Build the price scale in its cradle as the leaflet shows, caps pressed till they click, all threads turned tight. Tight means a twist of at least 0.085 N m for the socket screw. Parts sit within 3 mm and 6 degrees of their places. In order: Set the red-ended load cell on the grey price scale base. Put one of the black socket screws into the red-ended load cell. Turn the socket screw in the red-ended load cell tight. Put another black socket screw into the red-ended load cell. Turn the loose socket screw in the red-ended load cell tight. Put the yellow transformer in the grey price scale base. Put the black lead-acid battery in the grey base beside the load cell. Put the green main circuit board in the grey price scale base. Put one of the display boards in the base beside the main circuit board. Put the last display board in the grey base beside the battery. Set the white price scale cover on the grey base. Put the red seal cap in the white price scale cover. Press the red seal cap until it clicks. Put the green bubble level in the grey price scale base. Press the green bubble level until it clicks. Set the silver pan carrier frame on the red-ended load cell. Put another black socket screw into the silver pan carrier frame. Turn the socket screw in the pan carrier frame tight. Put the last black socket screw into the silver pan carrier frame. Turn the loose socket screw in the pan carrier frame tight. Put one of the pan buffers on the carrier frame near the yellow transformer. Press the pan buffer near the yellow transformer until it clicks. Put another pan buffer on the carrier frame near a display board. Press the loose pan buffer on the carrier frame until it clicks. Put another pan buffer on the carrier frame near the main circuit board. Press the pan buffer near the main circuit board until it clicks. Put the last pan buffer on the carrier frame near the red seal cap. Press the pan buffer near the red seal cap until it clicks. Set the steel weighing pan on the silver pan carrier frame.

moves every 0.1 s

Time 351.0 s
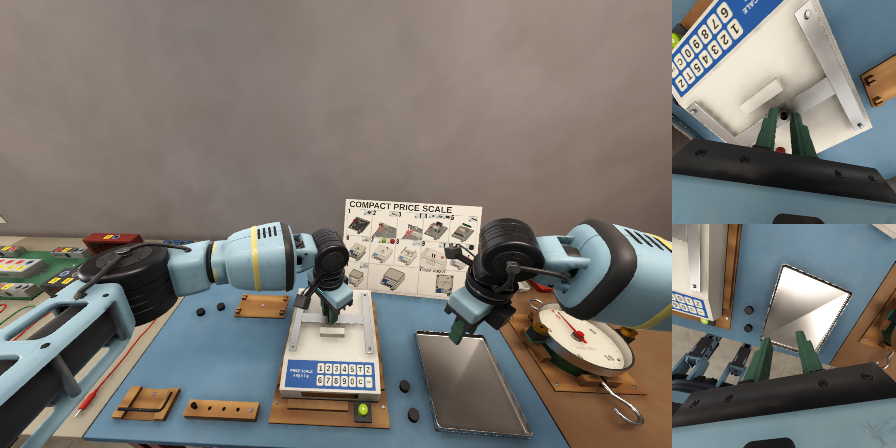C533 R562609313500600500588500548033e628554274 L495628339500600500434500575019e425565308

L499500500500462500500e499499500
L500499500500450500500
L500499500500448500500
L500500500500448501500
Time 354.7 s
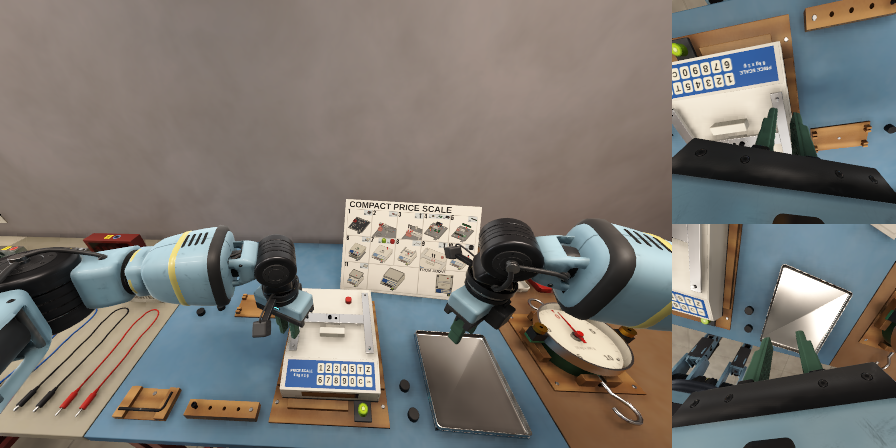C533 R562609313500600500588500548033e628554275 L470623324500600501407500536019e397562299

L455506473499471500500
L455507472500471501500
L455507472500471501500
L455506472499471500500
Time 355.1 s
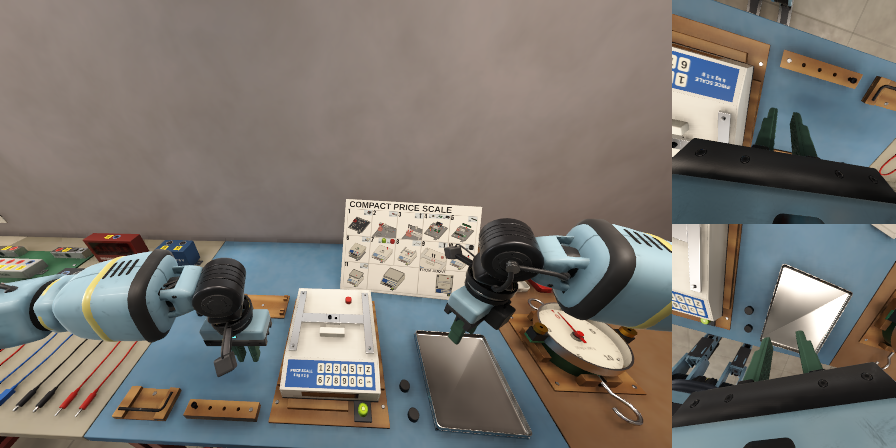C533 R562609313500600500588500548033e628554274 L450626312500600501400500493019e378563285

L454506472499471500500
L454507472499471500500
L461511476500475500500
L469517481500480501500
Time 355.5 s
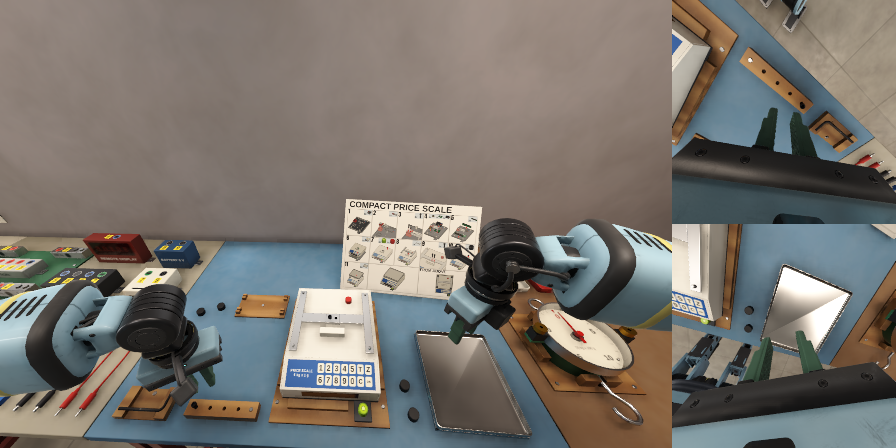C533 R562609313500600500588500548033e628554275 L431630300501600501412501453019e363562265

L480521487499487501500
L491520494499494500500
L498515499500498500500e500501501
L500507501
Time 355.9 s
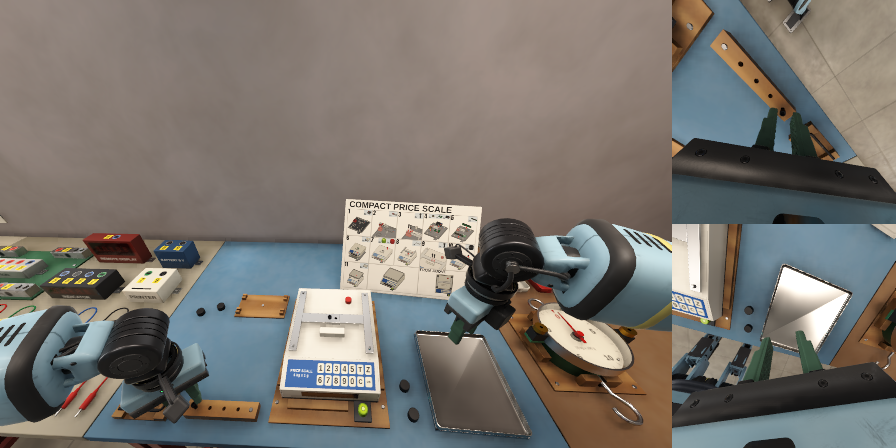C533 R562609313500600500588500548033e628554274 L426638296500600500418500442019e361563260

hold
hold
hold
hold
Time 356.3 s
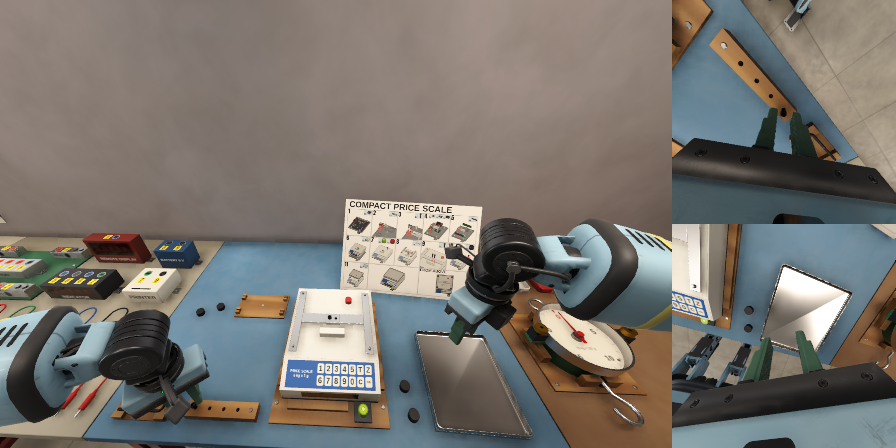C533 R562609313500600500588500548033e628554274 L426638296500600500418500442019e361563260

L500505499
L500509499
L500511499
L500510500
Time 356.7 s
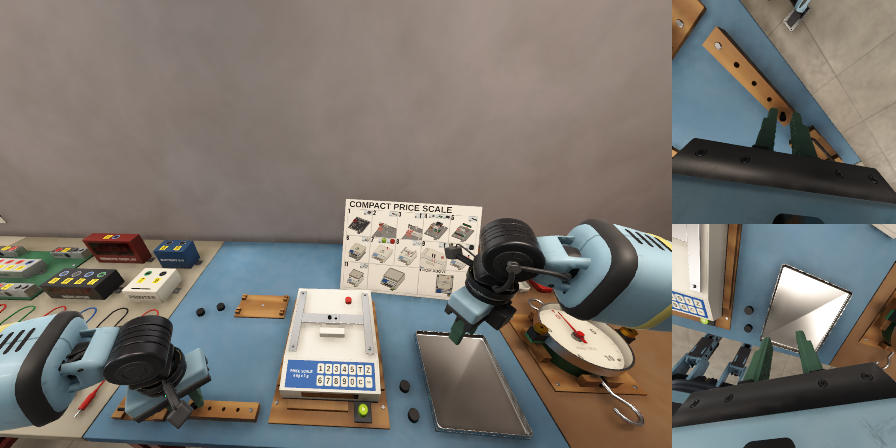C533 R562609313500600500588500548033e628554274 L426642296500600500418500442019e361564260

L501507500
hold
L500500500
L500500500500500500481
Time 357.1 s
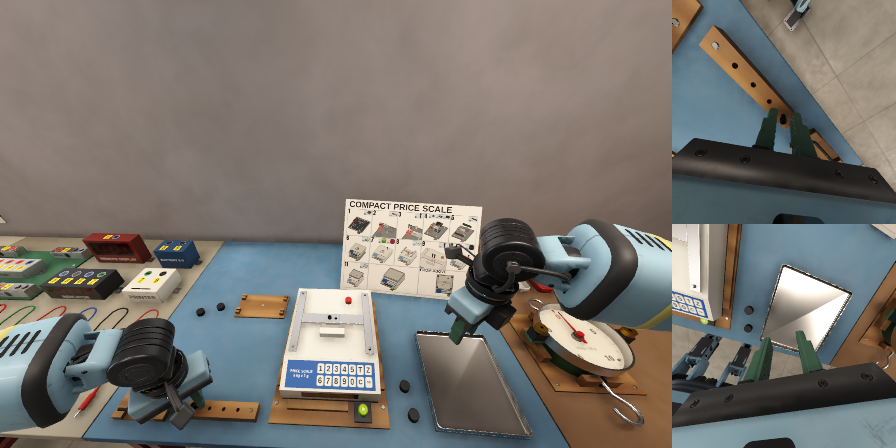C533 R562609313500600500588500548033e628554274 L426643296500600500418500442019e362565260

L500500500
hold
hold
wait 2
L500492500
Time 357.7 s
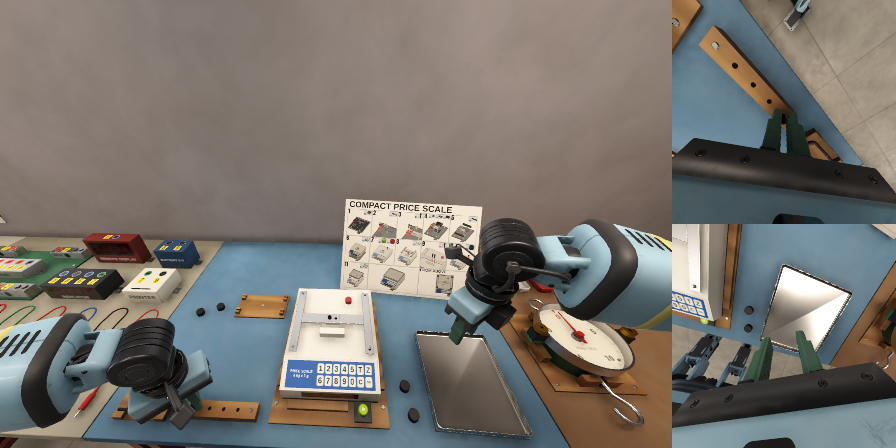C533 R562609313500600500588500548033e628554274 L426643296500600500418500442009e362565261

L500482500
L500469501500499500500
L503462503500497500500
L513466508500492500500
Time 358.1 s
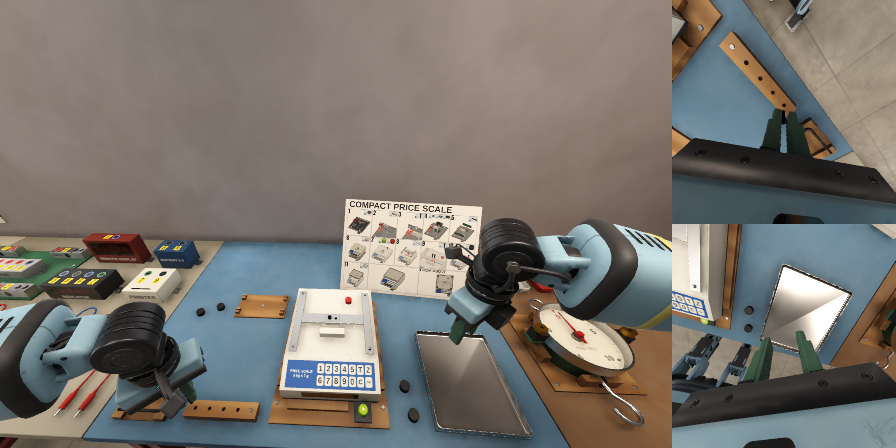C533 R562609313500600500588500548033e628554274 L426631296500600501420500441009e360561259

L525475514499486500500
L536484521499479501500
L544489526500473501500e532503549
L547492528500471500500e537502547
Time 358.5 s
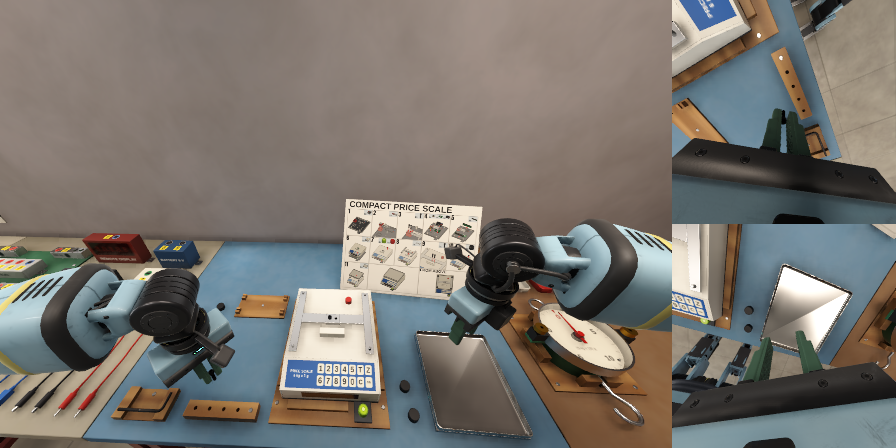C533 R562609313500600500588500548033e628554274 L441623305499600500440499420009e370561275

L547492527500471500500
L546492527501472500500
L546493527501471500500
L546492527500471500500
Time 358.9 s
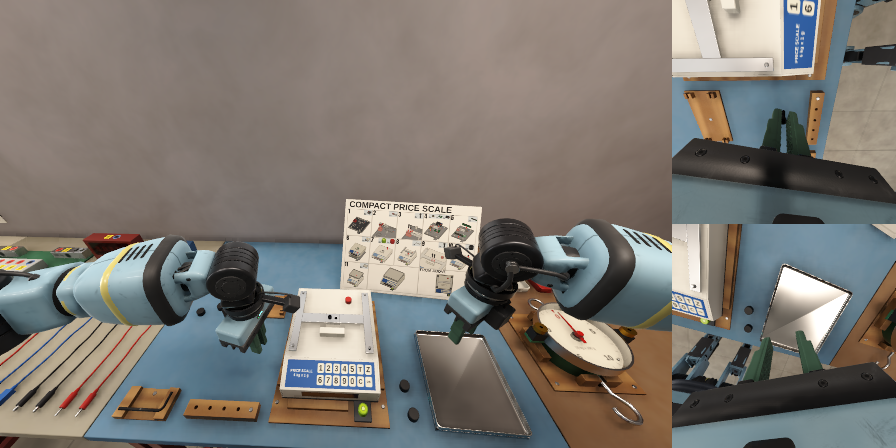C533 R562609313500600500588500548033e628554275 L461619317500600500479500402009e388563293

L547492527500471500500
L547492527501472500500e547497525
L547492527501471500500
L547492527500471500500
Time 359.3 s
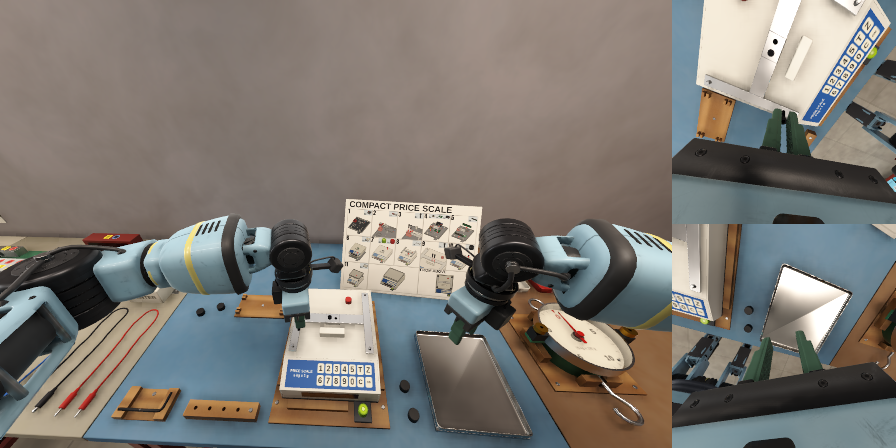C533 R562609313500600500588500548033e628554274 L481616328499600500523500403009e409562304

L544493526500473500500
L538500522501477500500
L529507517501482500500
L516514510501489499500
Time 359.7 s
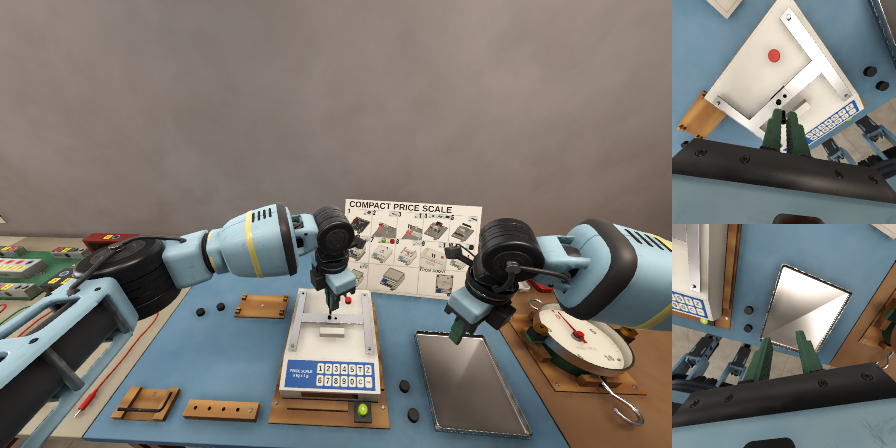C533 R562609313500600500588500548033e628554274 L496614337499600499552500415009e427563308

L506516505
L501511501500499500500
hold
L500501500500500500500
